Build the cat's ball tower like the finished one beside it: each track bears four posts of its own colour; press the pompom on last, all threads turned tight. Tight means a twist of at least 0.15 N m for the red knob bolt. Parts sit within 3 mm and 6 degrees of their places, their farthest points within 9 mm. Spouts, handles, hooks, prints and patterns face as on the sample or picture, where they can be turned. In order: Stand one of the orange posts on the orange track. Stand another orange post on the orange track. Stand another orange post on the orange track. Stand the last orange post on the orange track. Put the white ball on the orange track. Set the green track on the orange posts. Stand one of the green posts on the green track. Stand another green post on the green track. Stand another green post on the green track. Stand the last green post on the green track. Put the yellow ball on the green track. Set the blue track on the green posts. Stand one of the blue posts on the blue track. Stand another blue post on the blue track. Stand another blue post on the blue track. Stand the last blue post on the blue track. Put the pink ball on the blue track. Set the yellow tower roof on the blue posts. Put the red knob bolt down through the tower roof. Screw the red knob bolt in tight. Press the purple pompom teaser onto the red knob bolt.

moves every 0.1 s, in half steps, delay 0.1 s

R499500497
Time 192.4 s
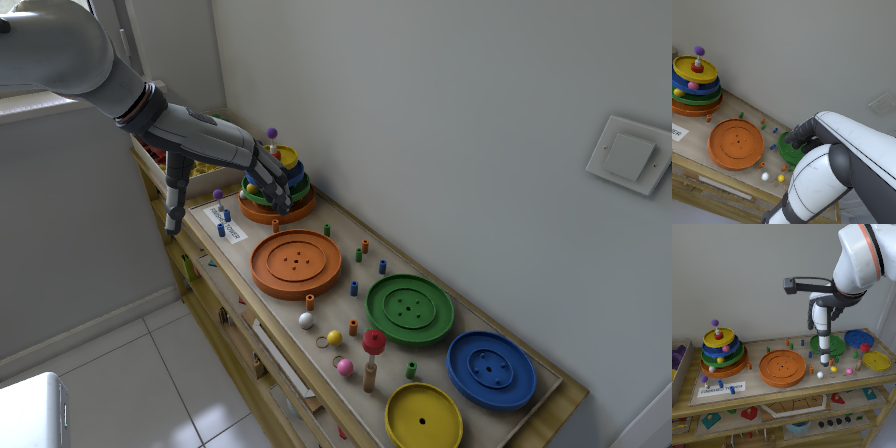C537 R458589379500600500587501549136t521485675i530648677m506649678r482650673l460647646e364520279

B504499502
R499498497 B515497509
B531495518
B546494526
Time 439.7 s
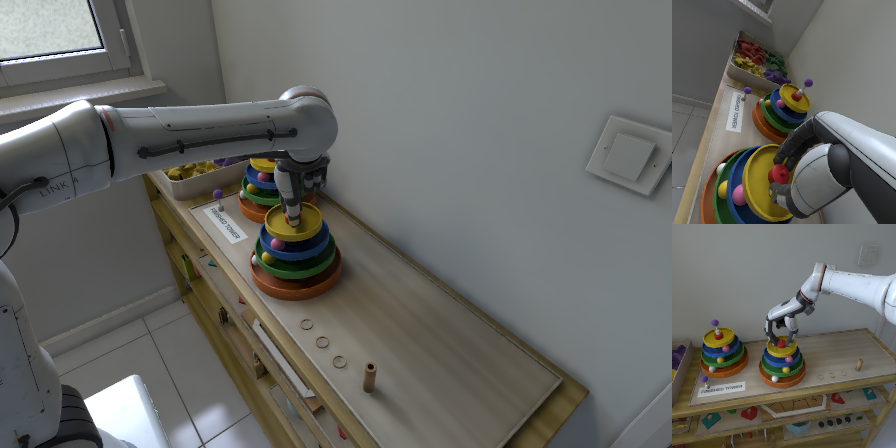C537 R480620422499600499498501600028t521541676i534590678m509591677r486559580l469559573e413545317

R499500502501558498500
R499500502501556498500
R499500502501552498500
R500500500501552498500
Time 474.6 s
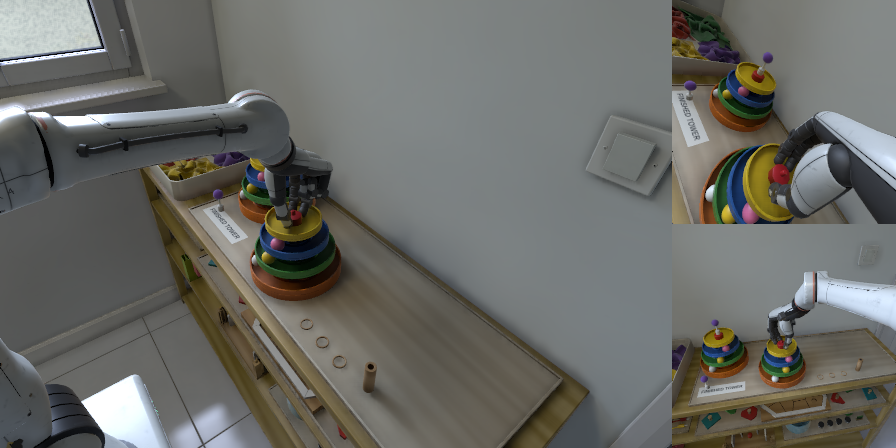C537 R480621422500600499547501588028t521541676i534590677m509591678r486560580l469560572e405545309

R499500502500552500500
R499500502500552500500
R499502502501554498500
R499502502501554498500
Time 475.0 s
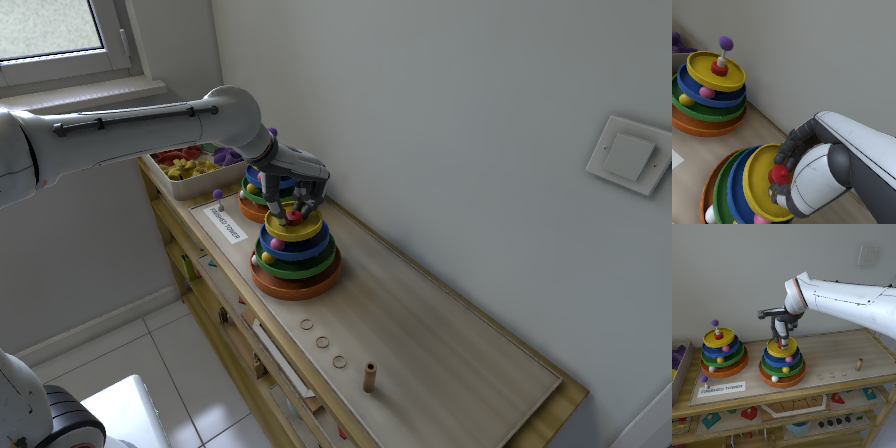C537 R480621422499600500577501563028t521541676i534590677m509591678r486560580l469560572e405545309

R499502502501550498500
R499502502498542499500
R499502502498526499500
hold
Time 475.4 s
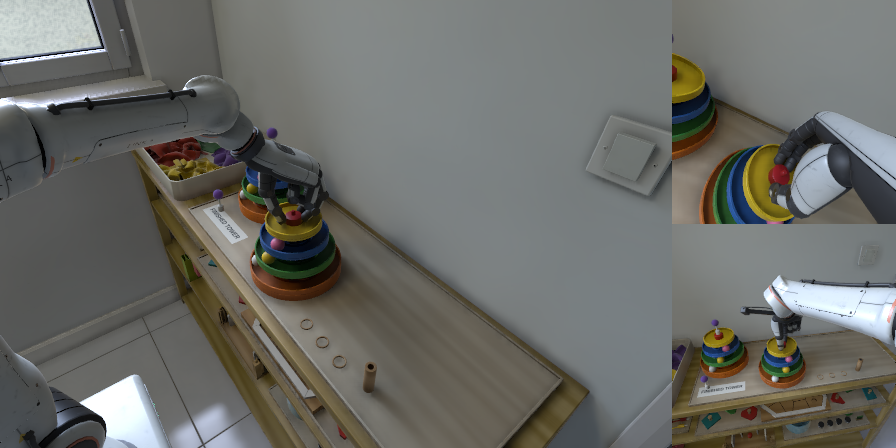C537 R480621422500600500594500534028t520541676i533590677m509591678r486560580l469560572e407545313

hold
R500504500500516500500
R500504500500534500500
R499504502500556500500
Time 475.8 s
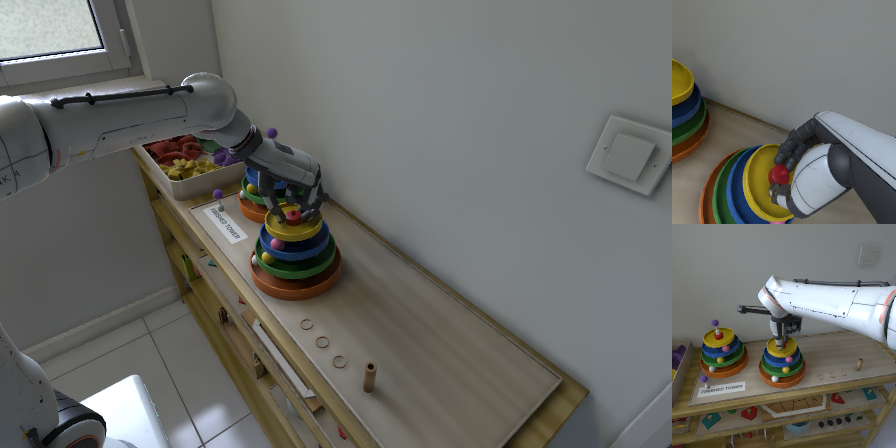C537 R480621422500600500597500524028t521541676i534590677m509591678r486560580l469560572e408545315

R499504502499576502500
R499506502499586502500
R499506502499586502500t502517496i499494499m500489496r500501499
R499506502497586501500
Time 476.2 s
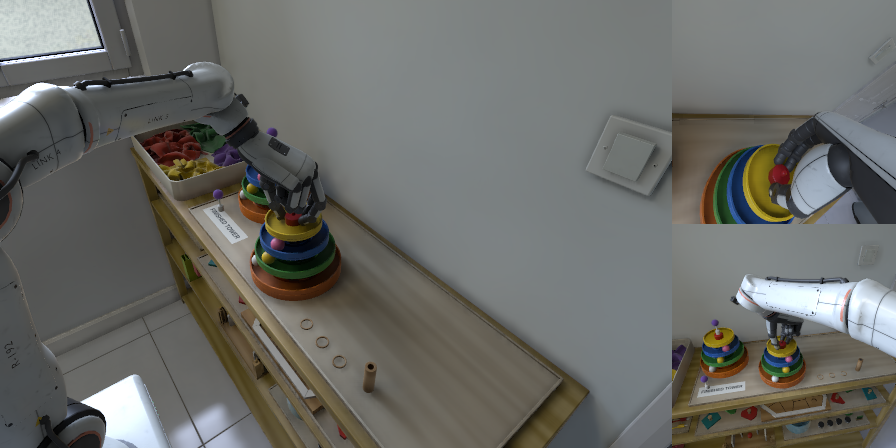C537 R480621422500600501595500469028t521541676i534590677m509591678r486560580l469560572e413548332

R502506501497584501500
R502506501499568502500
R502506501499546502500
R500506500499524502500
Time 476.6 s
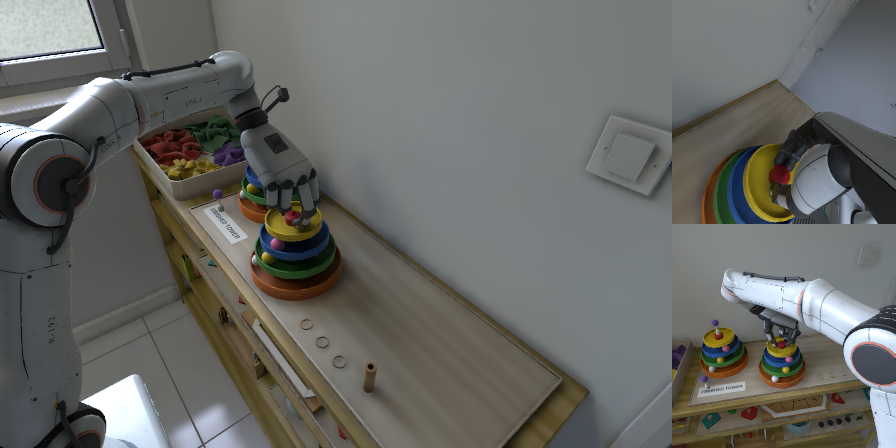C537 R480621422501600501568500426028t520541676i534590678m509591678r486561579l469560572e418553345

hold
hold
R500502500499500502500t502512497i499496499m499491497
R500500500t501504499i500499500m500497499
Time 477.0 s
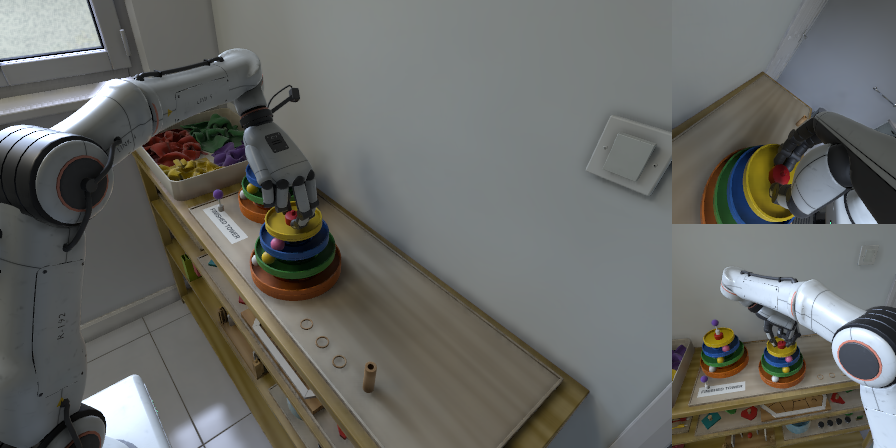C537 R480621422501600500560500420028t520541676i534590678m509591678r486561579l469560572e420555349

R501498498500498500500t500499500i500501500m500501500
R499498497500496500500t500499500i500501500
R498498499500490500500t500499500i500502500m500502500
R497498501500480500500t500498500i500502500m500502500
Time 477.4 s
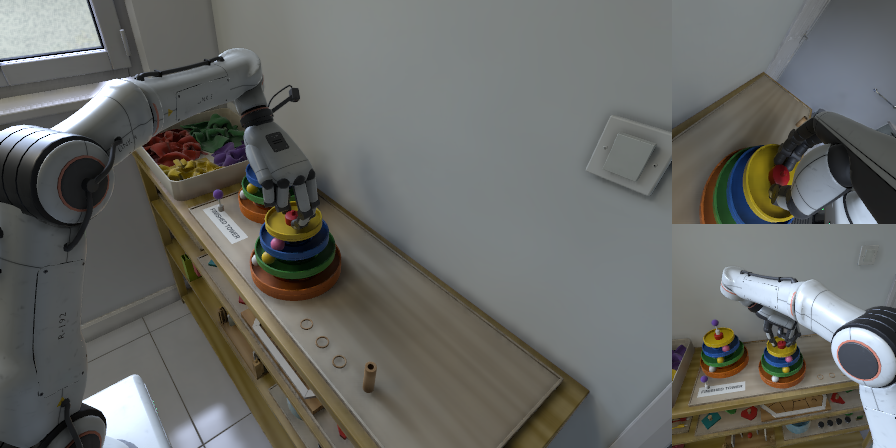C537 R480621422500600500561500421031t520540677i534592678m509593678r486561579l469560572e420555348

R496498498500454500500t500495500i500506500m500506500r500499502l500499502
R496498498502426501500t501495500i500506500m500506499l499500504
R497494496503412499500i500504500r500497508l500498505
R497494496503408499500m500501500r500498505l502497508
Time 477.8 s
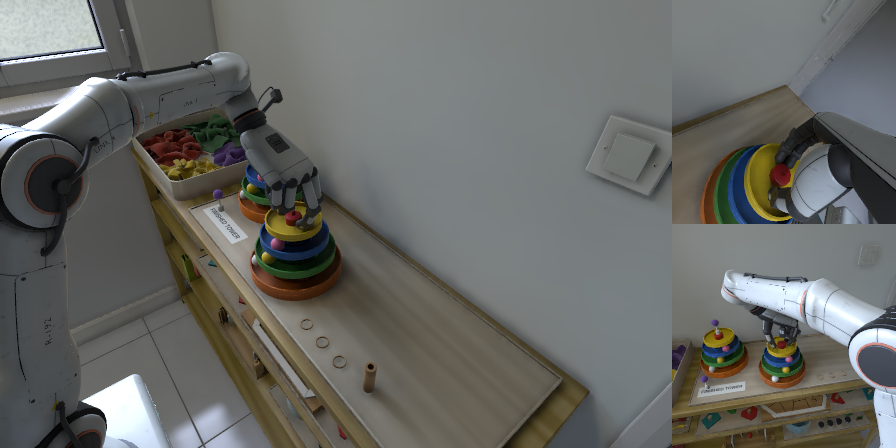C537 R480621423499600499588500453043t520535677i534598678m509600678r486560582l468559575e414548334

R497494496503404499500m500499500r500496506l502497505
R500494496503400499500r500498505l501498504
R501492494504406497500m500499500l500500503
R502492496505424498500r500500503l500500503
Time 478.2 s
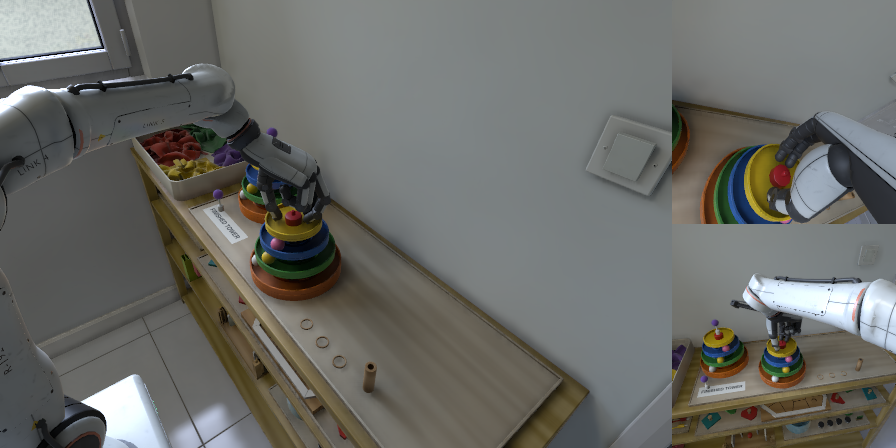C537 R480621422499600498597501523043t521534676i534598678m509599678r486556590l470555582e408545314

R502494496504438500500r500501502
R504496497503442499500r500501502
R502496496503444499500
R501494498503446499500
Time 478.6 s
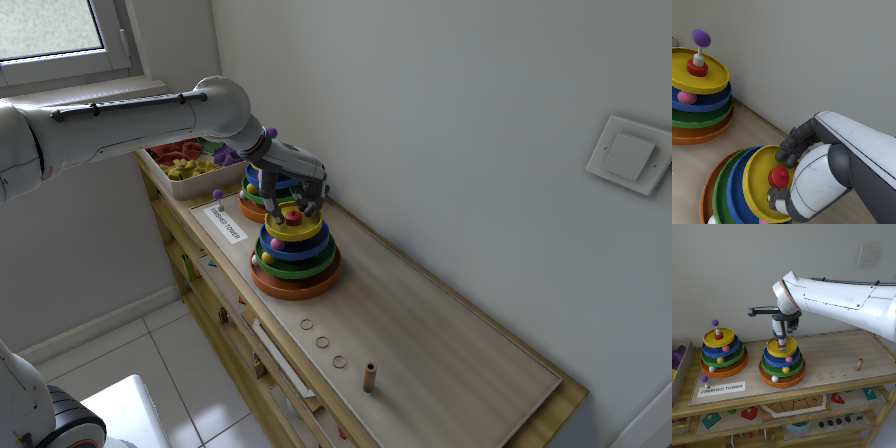C537 R480620422500600498579501562043t521534676i534598678m509599678r486556593l469556585e406545310

R501496498503448499500
R501498498502450501500
R500498496502450501500
R500498496502448501500
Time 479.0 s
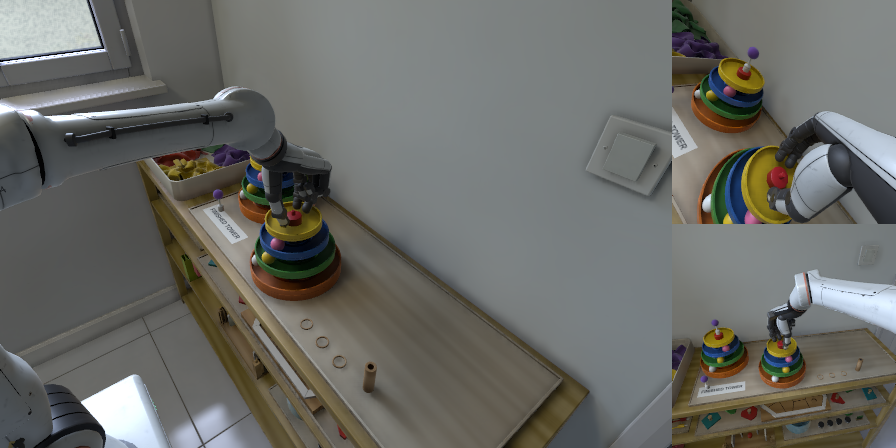C537 R480620422501600499548501588043t521534676i534598678m509599678r486557593l469556585e406545310

R499498497502446501500
R501500498501448503500
R501500498501444503500
R499500497501436503500
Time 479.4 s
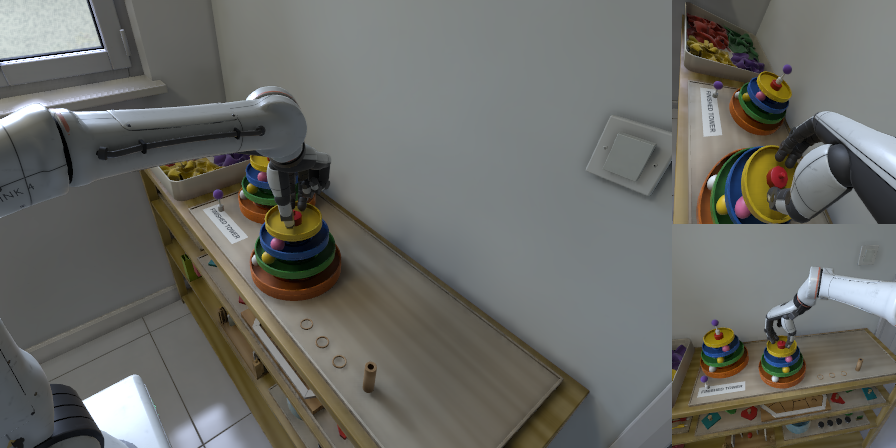C537 R480620422501600499511500599043t521534676i534598678m509599678r486557593l469556585e410545314

R500500496501430503500
R500500496499426502500
R500502496499420502500
R501502498498412504500
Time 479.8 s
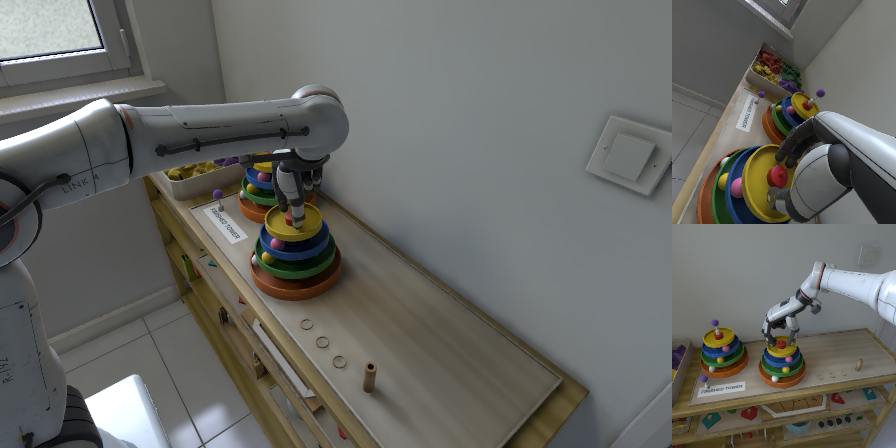C537 R479620422502600501454500589043t521534676i534598678m509599678r486557593l469556585e424548326

R502502496496412503500
R501500498496414503500
R499500497496426503500
R501500498496442503500
